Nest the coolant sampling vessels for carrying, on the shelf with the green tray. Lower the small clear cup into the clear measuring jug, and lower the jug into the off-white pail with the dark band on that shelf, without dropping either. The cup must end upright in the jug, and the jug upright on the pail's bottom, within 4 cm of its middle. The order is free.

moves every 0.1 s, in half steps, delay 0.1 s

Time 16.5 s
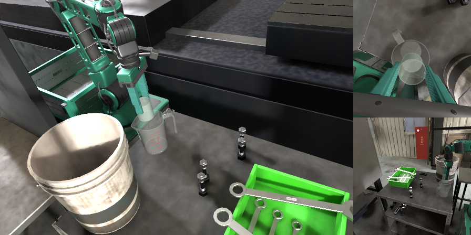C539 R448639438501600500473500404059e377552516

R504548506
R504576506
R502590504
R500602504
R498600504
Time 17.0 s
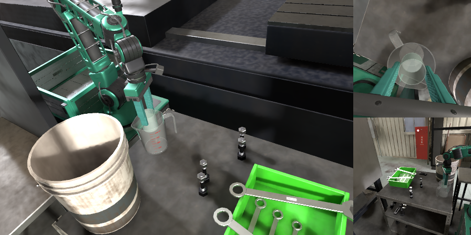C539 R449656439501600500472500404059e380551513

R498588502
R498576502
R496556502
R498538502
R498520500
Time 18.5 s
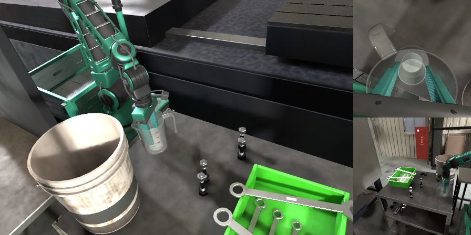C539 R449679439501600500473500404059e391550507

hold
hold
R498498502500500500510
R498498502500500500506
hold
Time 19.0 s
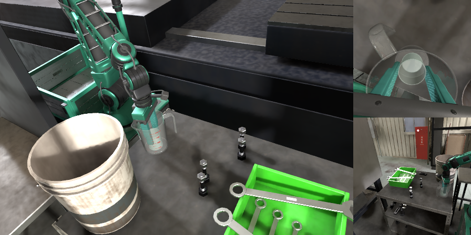C539 R449679439501600500473500404059e391550507

hold
R498494502
R498474502
R498450500500500502500
R498426502
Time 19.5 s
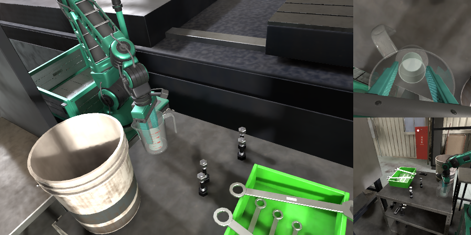C539 R449676439501600500472500404065e390550508

R498408502
R496400502
R498416500500500500540
R498440502500500500540
R498464502500500500540
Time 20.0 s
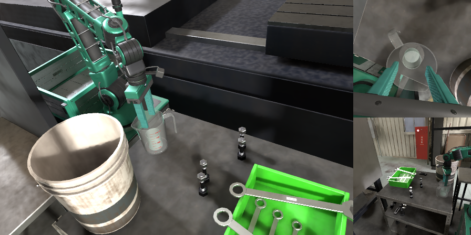C539 R449654439501600499472500404065e380551513

R498484502502500500540
R498494502502500500540
R498498500500500500531
hold
hold
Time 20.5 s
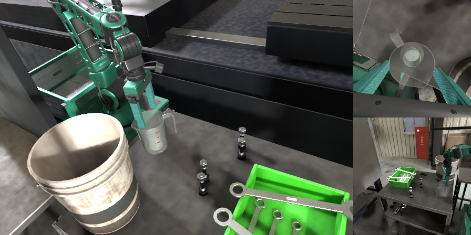C539 R449651439500600500473500404122e379551514

hold
R498522502
R500542500
R500548500
R498538502
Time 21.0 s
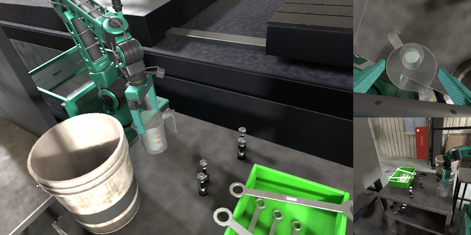C539 R449657439500600500472500404128e381551513

R498522502
hold
hold
hold
R498498502500500500484
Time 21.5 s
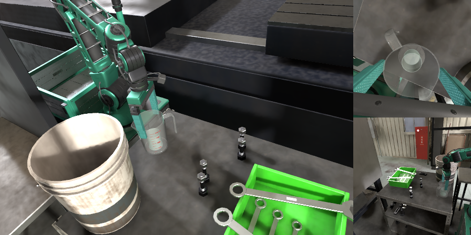C539 R449662439500600500473500404128e383550512

hold
hold
hold
hold
hold
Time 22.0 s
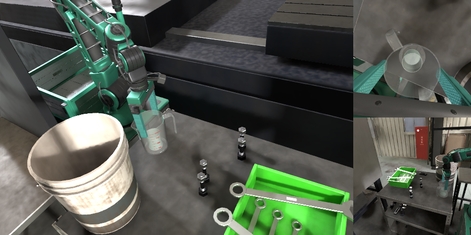C539 R449662439500600500473500404119e383550512

R498484502
R498460500500500500493
R496430500500500500504
R496404500
R496388498
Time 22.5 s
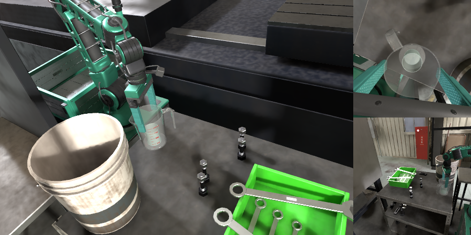C539 R449652439500600500473500404119e381551513

R494386496
R492386492
R490386490500500498500
R490400488
R488420488
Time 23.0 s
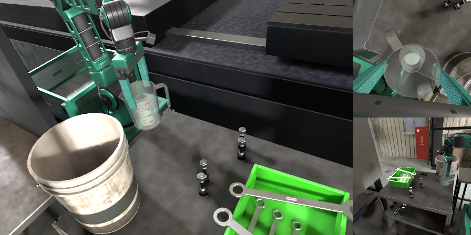C539 R448623437501600500473501404119e380551517

R490440488502500500500
R488444490
R488448488
R488450488
R488454486
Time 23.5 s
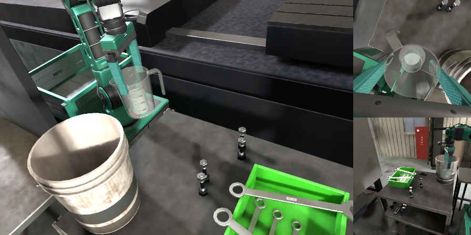C539 R446608433501600501473502404119e388550520

R488456486
R488458486
R483450478
R473432463498500500500
R461422443498500502500
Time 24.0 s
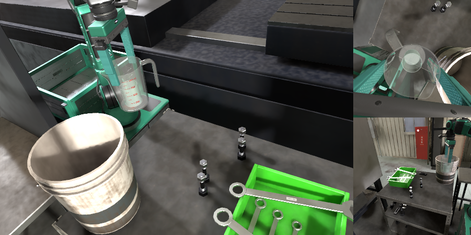C539 R442595428501600501473501404119e395550519

R452426431
R446442421
R440456414498502500500
R436472410496502502500
R434484406496500502500
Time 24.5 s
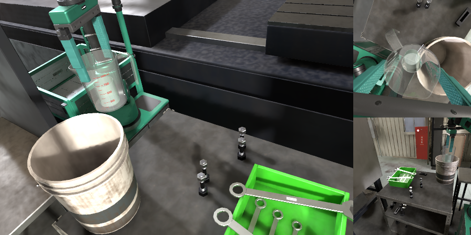C539 R430580408500600500472500404119e400550502

R436494408496500500500
R434502404
R438506410496500500500
R442510416
R450508431496500500500
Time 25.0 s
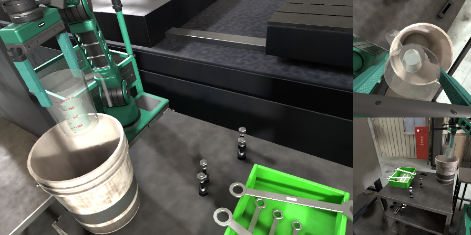C539 R414580384500600497473497404119e400553480

R461508449
R475502469
R486500486498500500500
hold
hold
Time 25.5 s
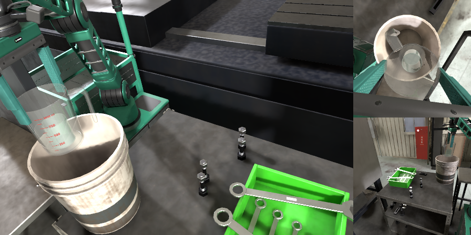C539 R408581374500600496472496404119e398557468

hold
hold
hold
R496498504
hold
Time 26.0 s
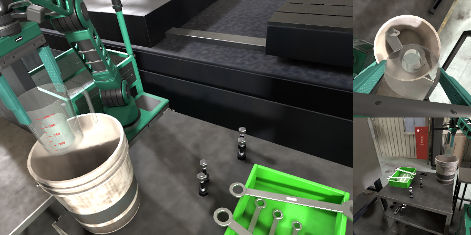C539 R408581374500600495473496404119e398557469

hold
hold
R498524502504500500500e518506482
R500552502508500500500e520506487
R502582502508500500500
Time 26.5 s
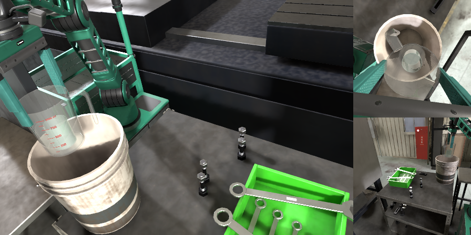C539 R408585374500600497472497404119e398557469

R498598504
R498610506
R496610504
R496610502
R496612500
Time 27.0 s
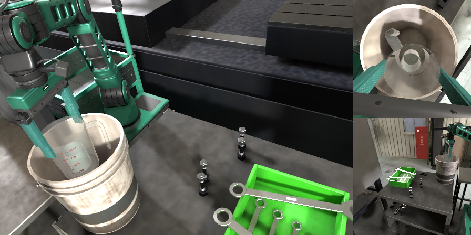C539 R408612374499600500473500404119e399554477

R498610502
R498608502
R496610502
R498606502
R498596502
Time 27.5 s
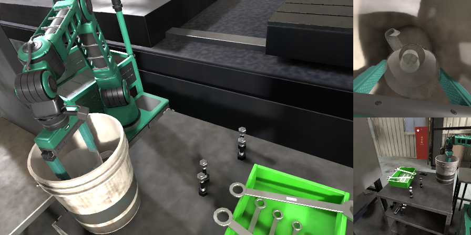C539 R408642374500600500473500404119e400554478

R498584502e505514458
R496560502e503512462
R496540502
R498520502
R498510500
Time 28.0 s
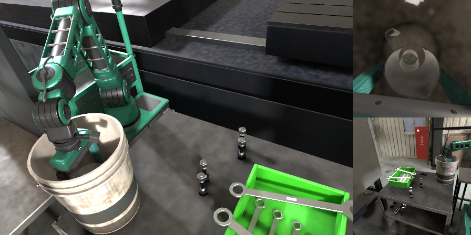C539 R408660374500600500473500404119e400555474

hold
hold
hold
R498502502500500500510
hold
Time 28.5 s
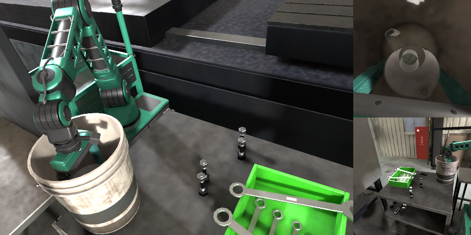C539 R408661374500600500473500404119e400555473

hold
hold
hold
hold
R498488500
R498468500
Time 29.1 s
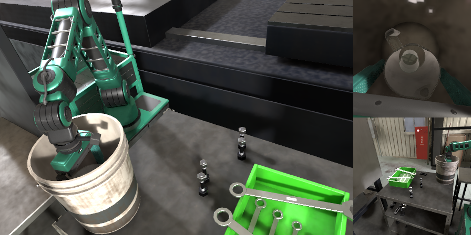C539 R408661374500600500473500404128e400555473

R498444502
R498420502
R498404502
R496398502
R496400500
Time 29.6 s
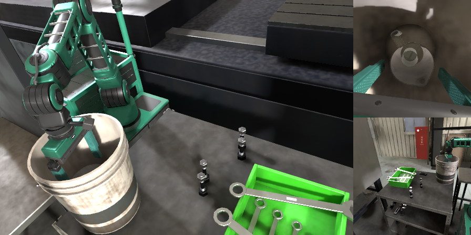C539 R408645374500600500473500404128e400554477

R498400500
R498400504
R498402508
R496402516
R497406528
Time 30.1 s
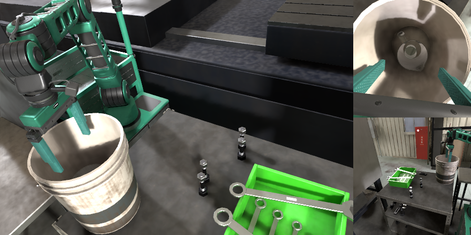C539 R408619375499600500473500404128e399554479

R495424534
R495446530
R493468520
R496484510
hold
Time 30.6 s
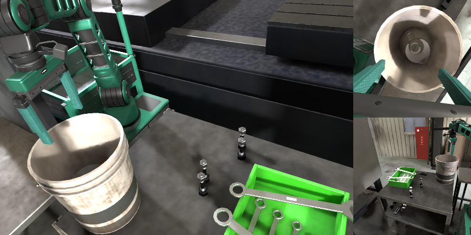C539 R408602381500600500472499404128e398553483

hold
R496500502
hold
hold
hold
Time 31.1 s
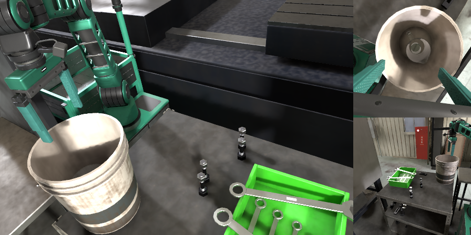C539 R408602382500600500473500404128e398553483

hold
hold
hold
hold
hold
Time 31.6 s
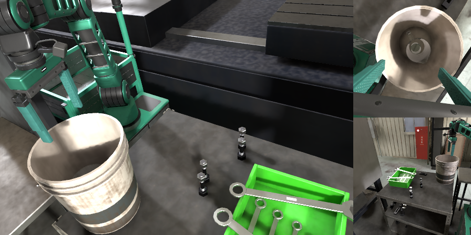C539 R408602382500600500473500404128e398553483

done
